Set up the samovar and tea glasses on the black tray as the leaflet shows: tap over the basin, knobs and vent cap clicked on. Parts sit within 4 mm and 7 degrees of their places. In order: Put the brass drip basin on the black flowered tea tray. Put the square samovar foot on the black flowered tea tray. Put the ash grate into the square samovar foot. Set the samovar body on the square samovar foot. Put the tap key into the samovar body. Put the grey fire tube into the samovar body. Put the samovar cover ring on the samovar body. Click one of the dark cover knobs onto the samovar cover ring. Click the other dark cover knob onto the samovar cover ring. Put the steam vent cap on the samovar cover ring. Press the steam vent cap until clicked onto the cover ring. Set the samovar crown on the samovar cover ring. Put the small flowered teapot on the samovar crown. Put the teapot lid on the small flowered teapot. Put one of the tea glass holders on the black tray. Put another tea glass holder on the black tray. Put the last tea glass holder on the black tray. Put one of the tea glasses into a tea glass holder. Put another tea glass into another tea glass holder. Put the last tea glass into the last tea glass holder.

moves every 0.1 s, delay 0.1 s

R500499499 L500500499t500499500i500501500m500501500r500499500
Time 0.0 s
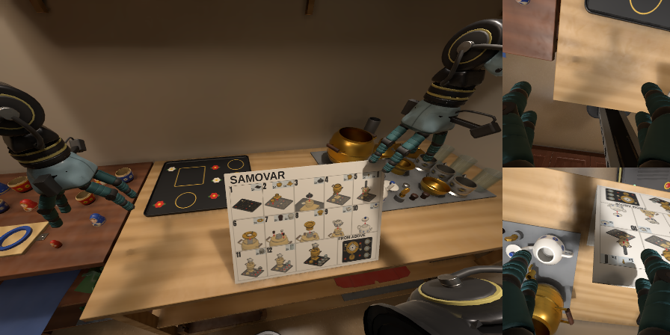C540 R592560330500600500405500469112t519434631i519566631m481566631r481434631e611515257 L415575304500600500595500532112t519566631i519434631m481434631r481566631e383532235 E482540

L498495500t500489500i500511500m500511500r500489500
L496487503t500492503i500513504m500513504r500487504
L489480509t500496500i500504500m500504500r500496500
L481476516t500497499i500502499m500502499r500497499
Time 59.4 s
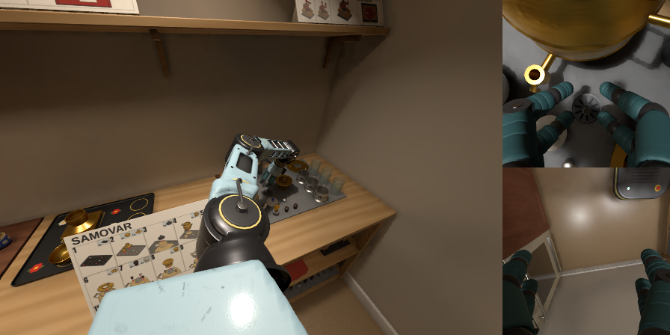C536 R594562124500600500479500598112t519434631i519566631m481566631r481434631e519517112 L519641414458590513531500595027t519522631i519479631m481478631r481521631e495563352 E578536

L499500500
hold
hold
hold
L500510499
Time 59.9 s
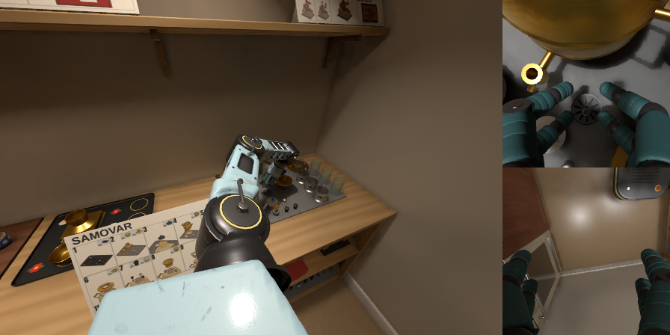C536 R595562124500600500479500598112t519434631i519566631m481566631r481434631e519517112 L519642414459590513531500595027t519522631i519479631m481478631r481521631e496563352 E578536

L500520500
L500527500
L501526500
L500518499501500500500
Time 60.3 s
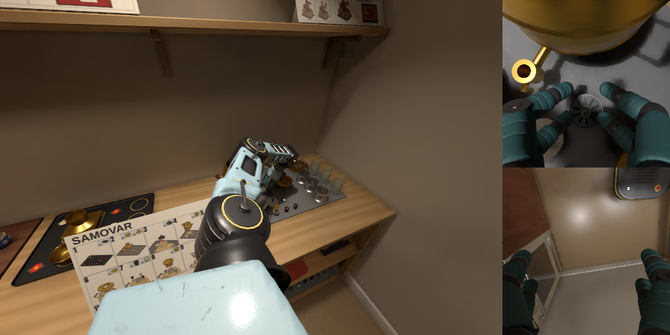C536 R595562124500600500479500598112t519434631i519566631m481566631r481434631e520517112 L519647414459590513531500595027t519522631i519479631m481478631r481521631e499566352 E578536

L500509499
L499502499
Lt500494500i500505500m500505500r500495500
hold
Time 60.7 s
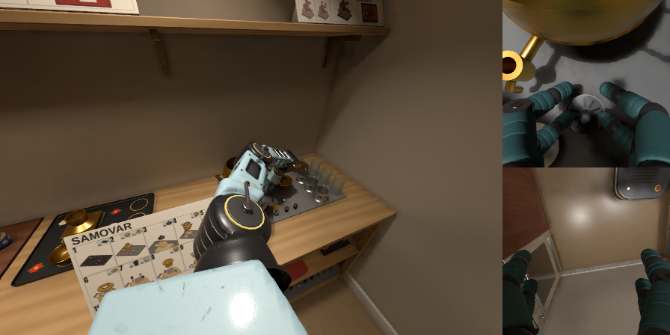C536 R594562124500600500479500598112t519434631i519566631m481566631r481434631e519517112 L519652414458590514531500595027t519522631i519479631m481478631r481521631e501568351 E578536

Lt500494500r500495500
Lt500494500i500505500m500505500r500495500
Lt500494500i500505500m500505500r500495500
Lt500494500i500505500m500505500r500495500
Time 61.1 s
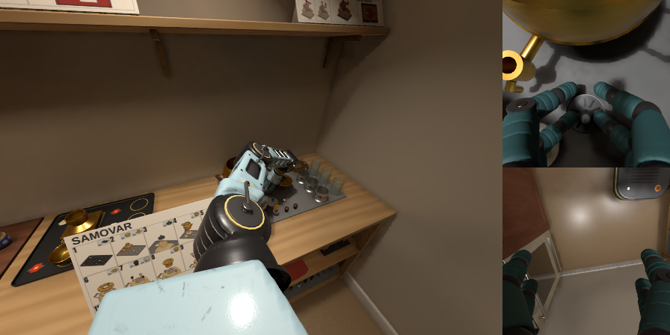C536 R595562124500600500479500598112t519434631i519566631m481566631r481434631e519517112 L519652414458590514531500595015t519515631i519484631m481483631r481516631e501568351 E578536

Lt500494500i500505500m500505500r500495500
Lt500494500i500505500m500505500r500495500
Lt500495500i500505500m500500499r500499500
Li500505500m500499499r500500499
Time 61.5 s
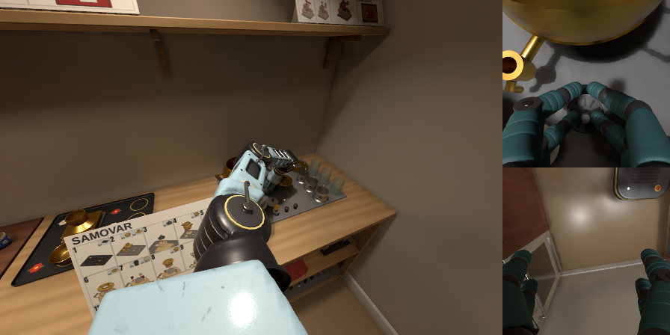C536 R595562124500600500479500598112t519434631i519566631m481566631r481434631e519517112 L519652414459590514531500595002t519507632i519489631m481487632r481512632e501568351 E578536

L499498500i500505500
L499491500t500497499i500503499m500505499r500494498
L499483499t500495497i500505497m500507498r500492497
L499477499i500504497r500492498
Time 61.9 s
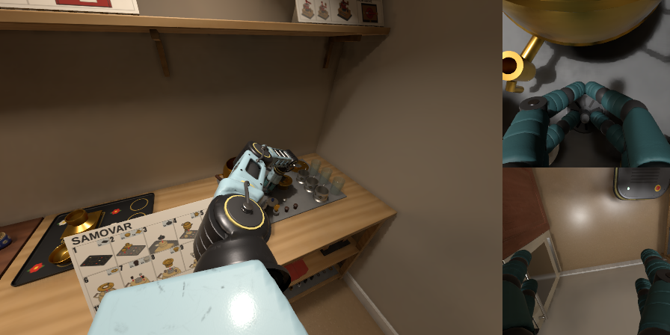C536 R595562124500600500479500598112t519434631i519566631m481566631r481434631e519517112 L519651414459590514531500595000t519505632i519492632m481486631r481512631e501568351 E578536

L499476499t500496498
L499482499
Li500505498m500502500
hold
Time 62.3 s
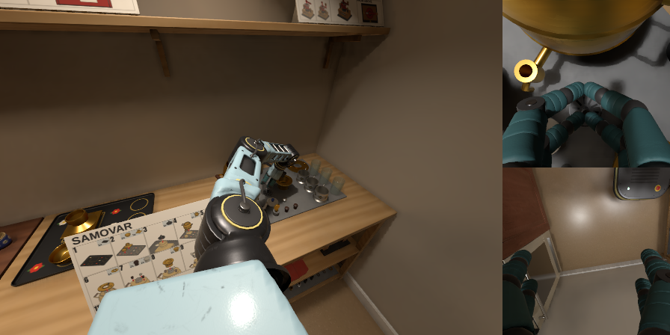C536 R595562124500600500479500598112t519434631i519566631m481566631r481434631e520517112 L519644414459590514531499595000t519504631i519492631m481491630r481506630e497564352 E578536

hold
Li500504498
Lm500502499
Lt500497498
hold
L499499499
Lt500498499
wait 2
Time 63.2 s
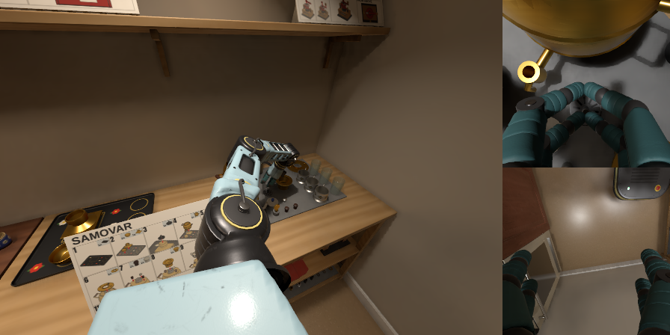C536 R595562124500600500479500598112t519434631i519566631m481566631r481434631e519517112 L519643414458590514531500595000t519504630i519491630m481492630r481506630e497564352 E578536

L499487499t500500499i500502499m500500499r500500499
L498479499t500507501i500495500m500495501r500506501
L498487499t500515500i500488500m500489501r500513501
L498503499t500517501i500486501m500487502r500515502
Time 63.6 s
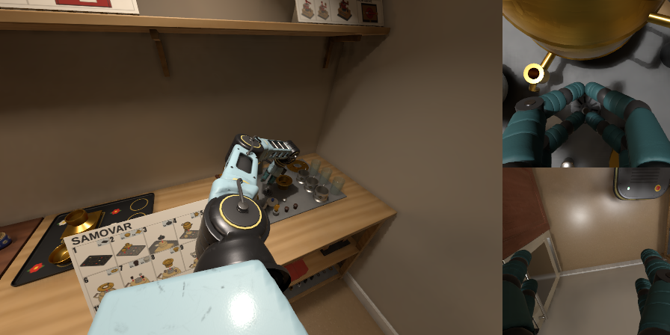C536 R595562124500600500479500598112t519434631i519566631m481566631r481434631e519517112 L519639414459590514531499595002t519508631i519490630m481490630r481508630e495562352 E578536

L499510499t500512500m500490501r500511501
hold
Li500498500
hold
